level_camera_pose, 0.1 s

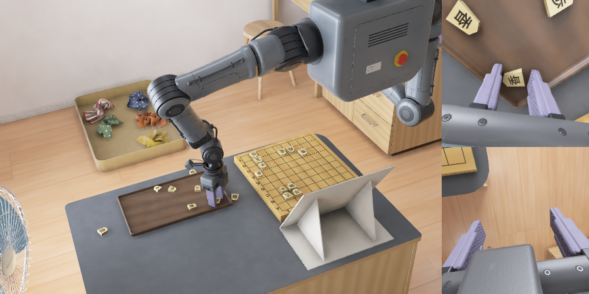R 342 1112 1888, -30 95 13, -41 -25 88, 94. L -101 1286 1453, 0 100 0, 51 0 86, 38. Base. Camera 1305, -4 59 81, 100 7 0
R585778722470595513459475588094 L475822613500600500551500586038 B500500500

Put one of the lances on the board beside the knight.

R586778722 L475822613500600500551500586025
